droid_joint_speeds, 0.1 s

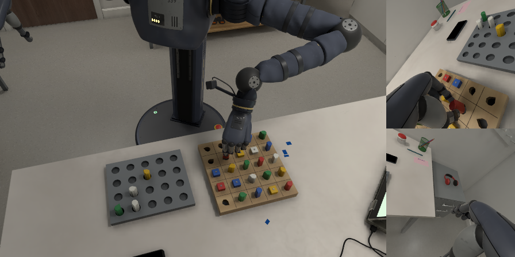R joints 89 67 -54 120 78 -97 47, 475 -294 1062, 0 0 -100, 100 0 0, 96, tips 15 -12 123, 21 106 124, 4 106 125, -13 107 122, -28 104 102. L joints 69 82 -86 133 43 -59 64, 441 309 811, 1 0 -100, -100 0 -1, 5, tips 15 -32 124, 16 -58 125, 7 -45 62, -10 -42 56, -22 -42 51. Torso joints 585. Camera 944 346 1526, -60 -18 -78, -30 96 1

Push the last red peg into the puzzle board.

[0.00, 0.00, 0.00, -0.01, 0.00, 0.00, 0.00, 0.00, 0.000, 0.000, 0.000, 0.000, 0.000, 0.000, 0.000, 0.000, 0.000, 0.000, 0.000, 0.000, 0.000, 0.000, 0.000, -0.05, -0.03, -0.03, -0.01, -0.09, 0.02, 0.06, 1.00, 0.000, 0.000, 0.000, 0.000, 0.000, 0.000, 0.000, 0.000, 0.000, 0.000, 0.000, 0.000, 0.000, 0.000, 0.000, 0.000]
